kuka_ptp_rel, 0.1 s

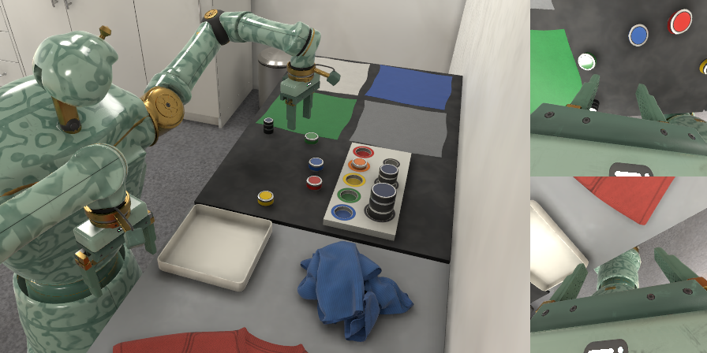R joints 141 35 -87 119 -100 117 -133, 451 -112 913, 0 0 -100, 0 -100 0, 110. L joints 63 115 -27 113 152 -116 49, 400 507 892, 1 0 -100, 0 -100 0, 61. Torso joints 82. Base. Camera 995 -425 1553, -48 63 -61, 80 60 0

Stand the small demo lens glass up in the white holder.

R: PTP_REL {A1 0.02, A2 0.02, A3 -0.01, A4 -0.02, A5 0.00, A6 0.01, A7 -0.05}
L: PTP_REL {A1 4.27, A2 3.08, A3 -4.61, A4 1.24, A5 0.26, A6 0.42, A7 -2.88}
